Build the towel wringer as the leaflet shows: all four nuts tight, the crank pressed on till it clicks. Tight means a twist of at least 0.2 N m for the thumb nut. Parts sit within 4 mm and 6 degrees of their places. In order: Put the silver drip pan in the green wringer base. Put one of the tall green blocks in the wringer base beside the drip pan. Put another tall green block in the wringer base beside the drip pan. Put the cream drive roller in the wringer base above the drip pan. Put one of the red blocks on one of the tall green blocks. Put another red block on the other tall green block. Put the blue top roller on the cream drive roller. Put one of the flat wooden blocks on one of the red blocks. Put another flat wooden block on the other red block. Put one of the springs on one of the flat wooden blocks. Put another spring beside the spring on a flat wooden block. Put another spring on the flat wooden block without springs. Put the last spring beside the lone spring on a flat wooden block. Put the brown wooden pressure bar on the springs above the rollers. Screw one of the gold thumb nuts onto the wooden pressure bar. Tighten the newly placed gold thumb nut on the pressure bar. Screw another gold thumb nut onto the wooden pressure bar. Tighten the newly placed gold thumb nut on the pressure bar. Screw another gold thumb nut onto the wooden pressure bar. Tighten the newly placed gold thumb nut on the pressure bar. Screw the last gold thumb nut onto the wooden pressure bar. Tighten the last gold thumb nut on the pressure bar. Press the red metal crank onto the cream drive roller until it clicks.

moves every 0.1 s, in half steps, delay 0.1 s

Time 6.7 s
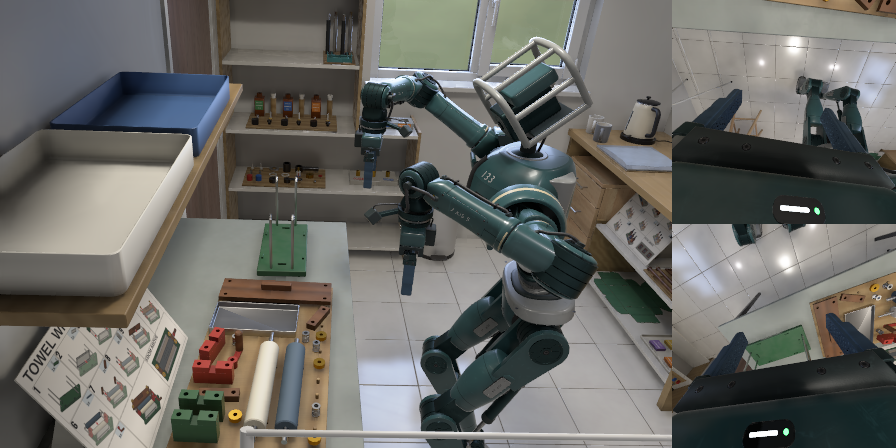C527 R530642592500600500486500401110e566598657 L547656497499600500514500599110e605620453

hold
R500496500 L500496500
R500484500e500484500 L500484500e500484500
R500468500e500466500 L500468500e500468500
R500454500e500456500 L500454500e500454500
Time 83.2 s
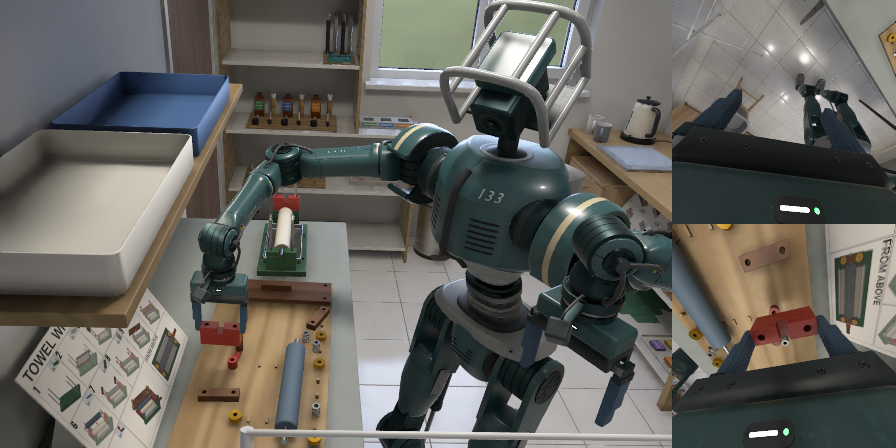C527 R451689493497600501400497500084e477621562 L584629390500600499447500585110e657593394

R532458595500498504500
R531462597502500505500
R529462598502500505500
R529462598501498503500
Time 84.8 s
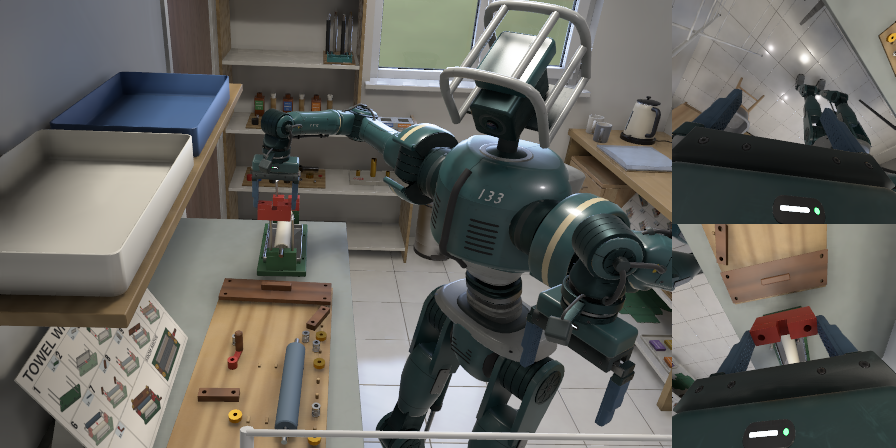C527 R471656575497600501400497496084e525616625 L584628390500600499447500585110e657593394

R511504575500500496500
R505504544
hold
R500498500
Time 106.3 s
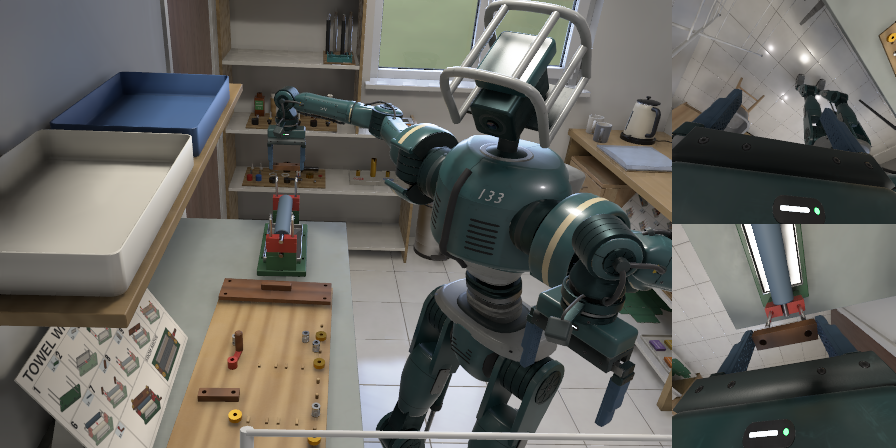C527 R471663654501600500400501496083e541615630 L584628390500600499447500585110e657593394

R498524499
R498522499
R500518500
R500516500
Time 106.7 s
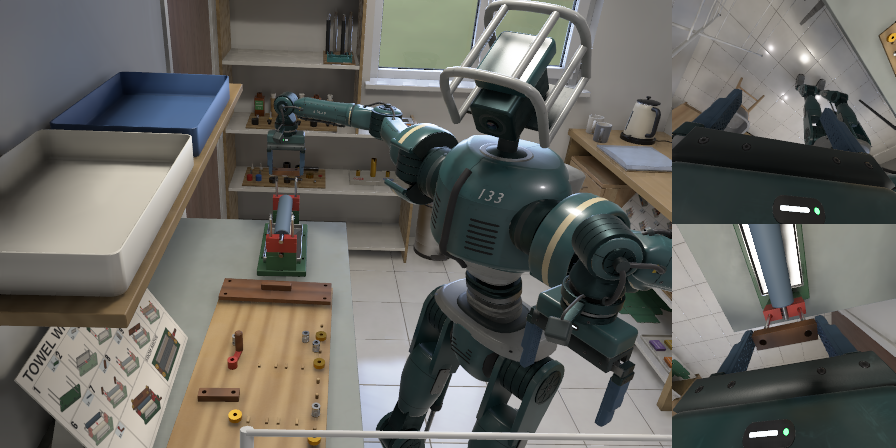C527 R470668654501600499400501496083e541616630 L584628390500600499447500585110e657593394

R500518500
R500520500
R500522500
R501522498
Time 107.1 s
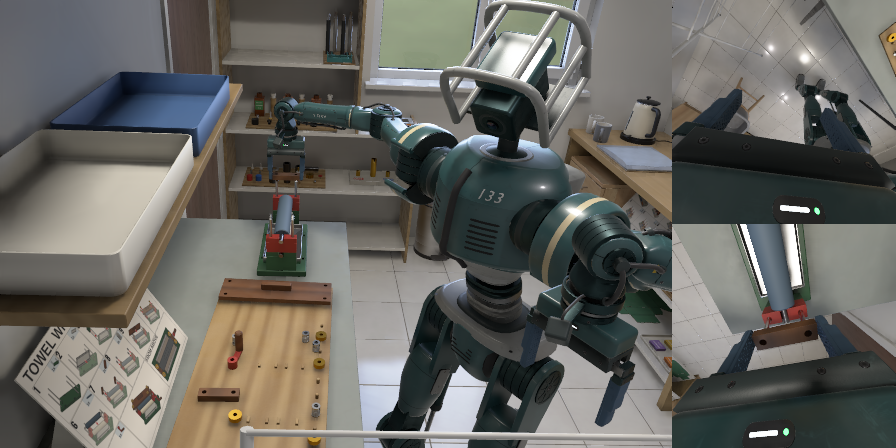C527 R470672654501600500400501496083e541616630 L584628390500600499447500585110e657593394

R500514500
R500504500
hold
hold
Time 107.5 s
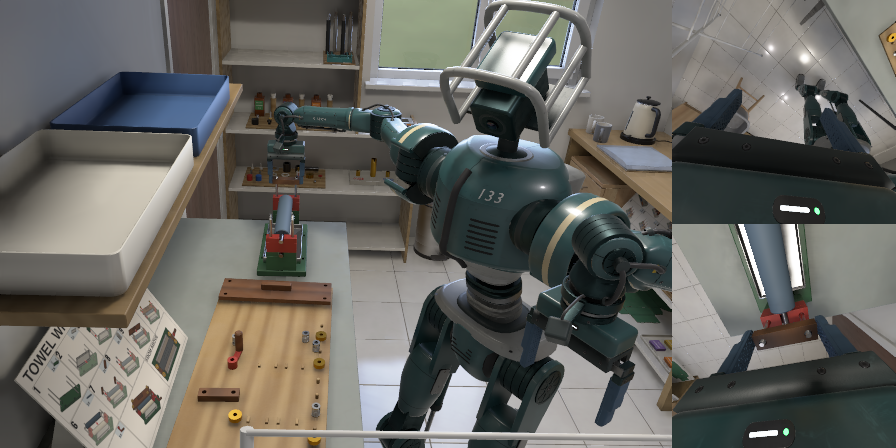C527 R470675654501600499400501496083e541616630 L584628390500600499447500585110e657593394

R500532500
R502562501e494516499
R500556500
R500532500
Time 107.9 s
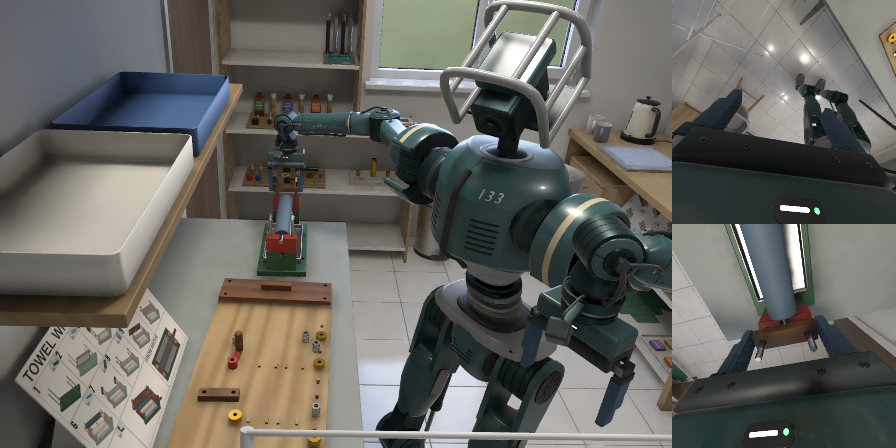C527 R471683654501600499400501496083e541618630 L584629390500600499447500585110e657594394

R500516500
R500510500500500500513
hold
hold
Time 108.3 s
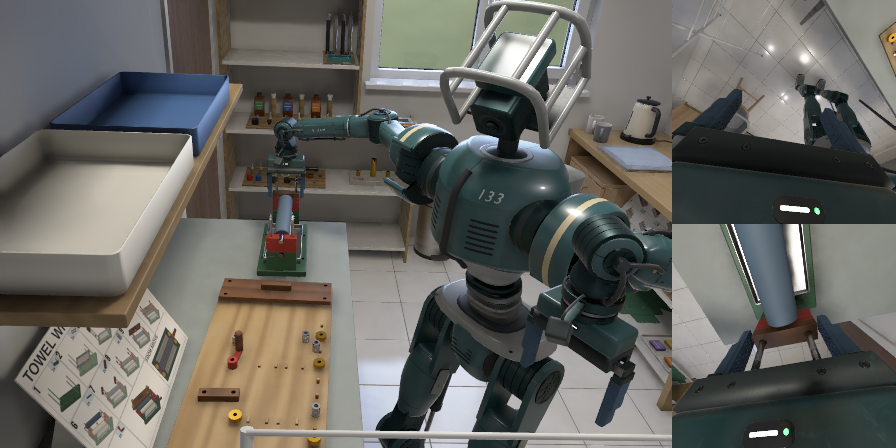C527 R471686654501600499400501496093e540619630 L584628390500600499447500585110e657593394

hold
hold
hold
R500454500
R501406498
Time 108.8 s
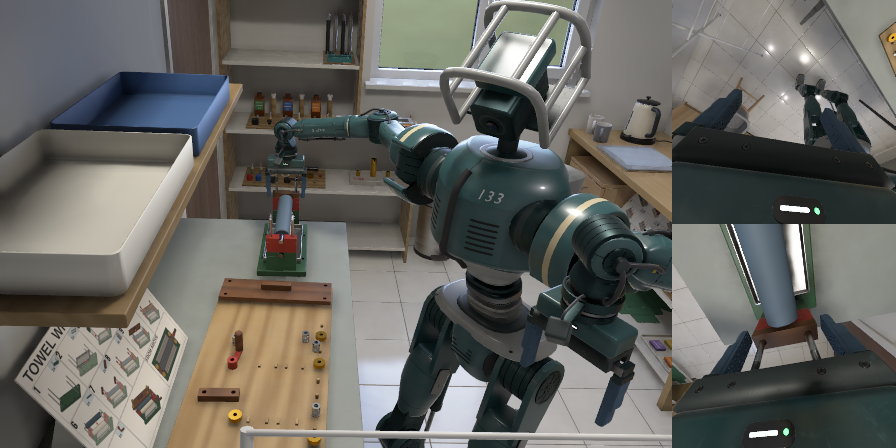C527 R471686654501600499400501496096e540619630 L584629390500600499447500585110e657593394

R501386487e510486502
R500396471500500500503
R496424439
R495450408498502499500
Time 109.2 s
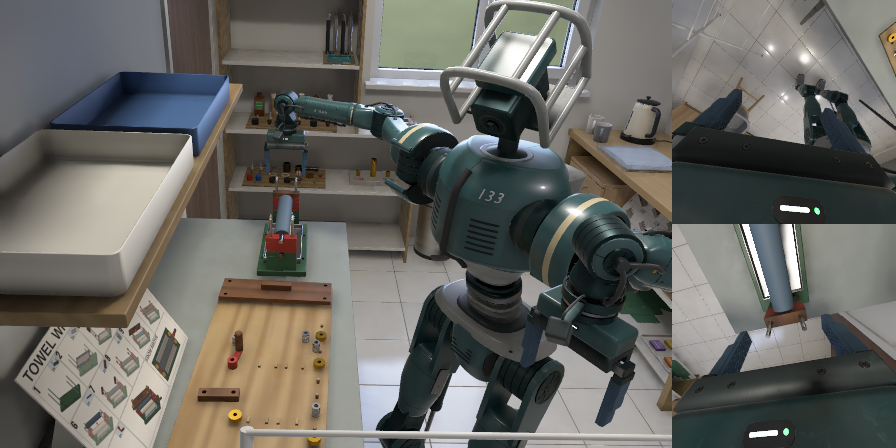C527 R470663649500600500400500496099e542615630 L584628390500600499447500585110e657593394

R494472390
R495488384e498504499
R493498383e492508499
R493504383499502502500e484506497
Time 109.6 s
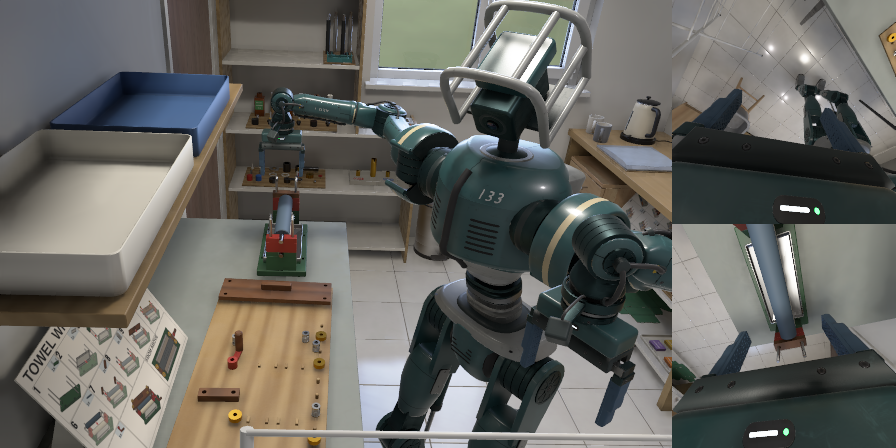C527 R469658627500600499400500497099e544614630 L584629390500600499447500585110e657593394

R494506381e476502496
R494508381497502501500e466498494
R493512383e460500491
R494516386
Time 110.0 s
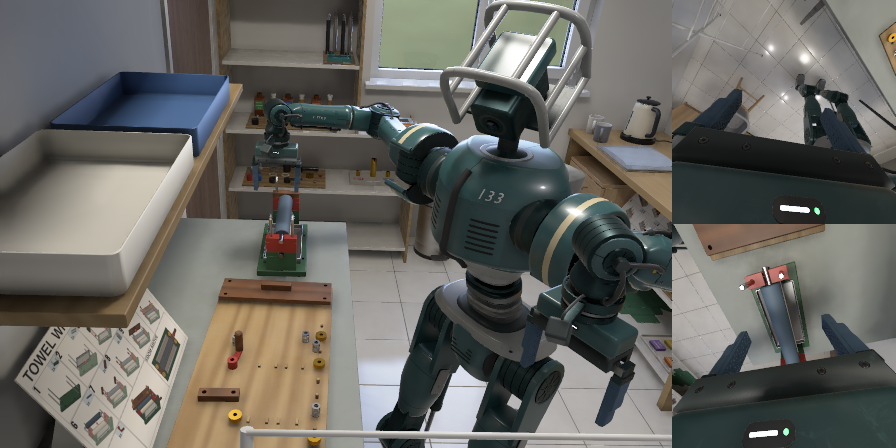C527 R468660602499600499400499499099e539615630 L584629390500600499447500585110e657593394

R493520388499500502500
R493526388498500504500
R493530388498500504500
R492534389498500504500
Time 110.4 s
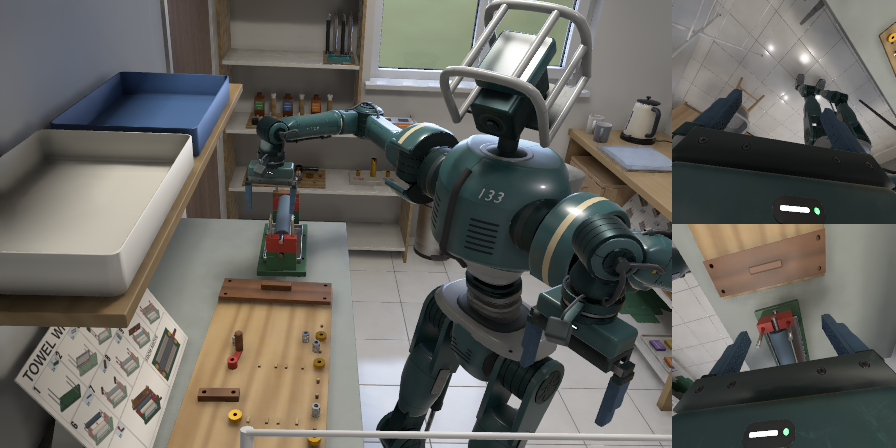C527 R466664578497600499400497499099e528614626 L584629390500600499447500585110e657593394

R490536390498500504500
R489538392498498504500
R488540394
R488542394
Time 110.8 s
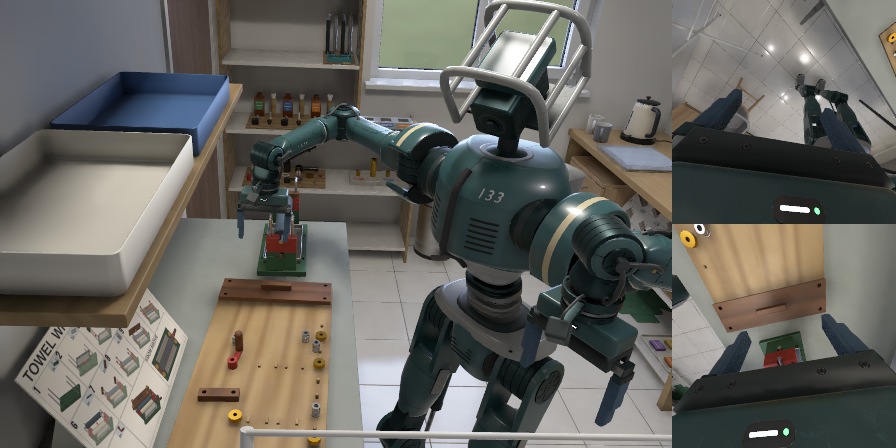C527 R464673555495600499400495498099e512613619 L584628390500600499447500585110e657593394

R486540393
R486540393500500500500
R485540395500498500500e429510414
R483542394500498500500e436510408
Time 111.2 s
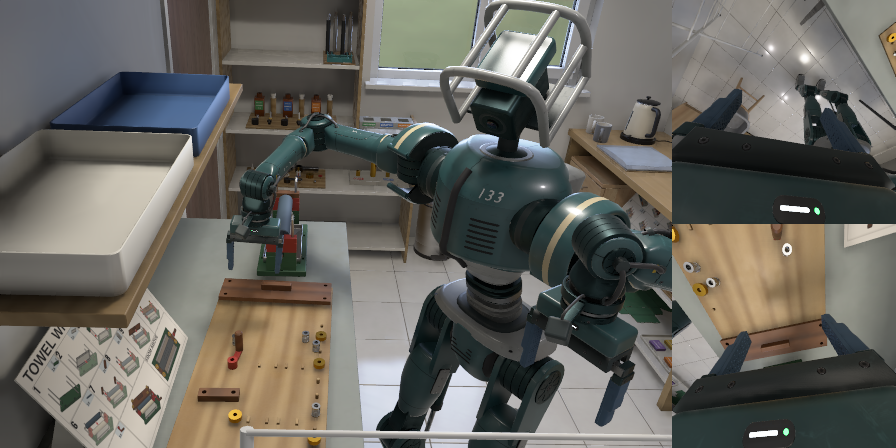C527 R462681532496600499400496498099e495616604 L584628390500600499447500585110e657593394

R482540393501498498500e443516402
R485540395e452520400
R485540395e460518397
R483538394498500499500
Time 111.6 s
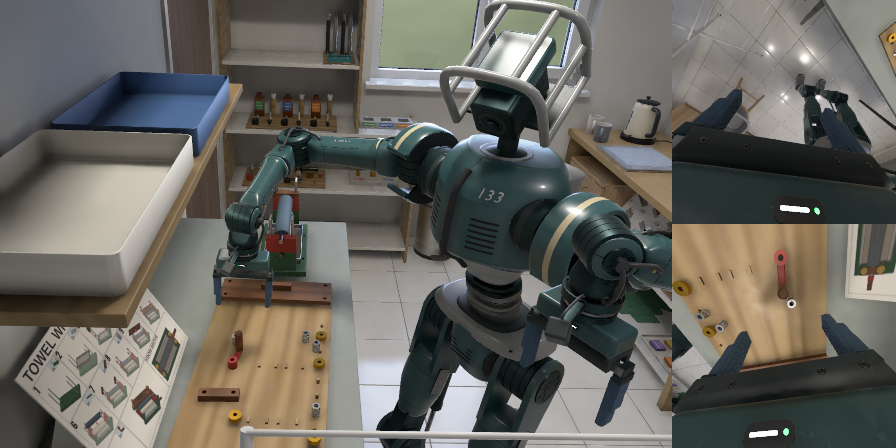C527 R458690510497600500400497497099e482619583 L584628390500600499447500585110e657593394

R483540394499498497500
R483540394
R483540394501498498500
R483538396
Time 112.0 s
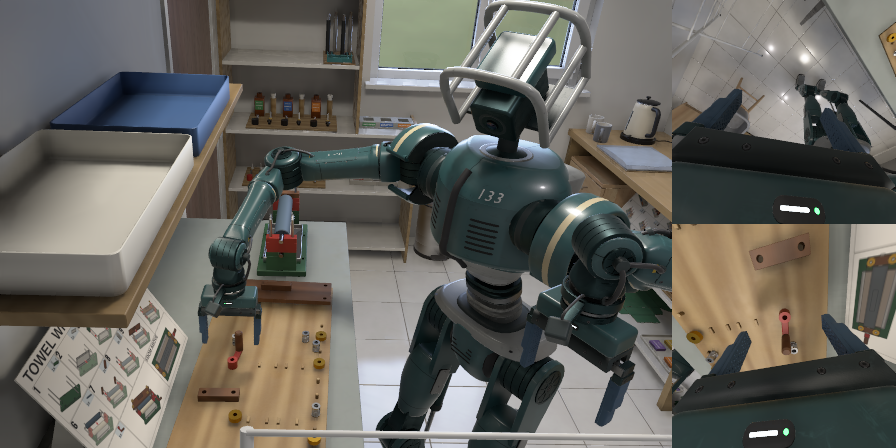C527 R455699487499600500400499496099e477624559 L584628390500600499447500585110e657593394

R485534406501498498500
R487530422
R490518454
R496506485
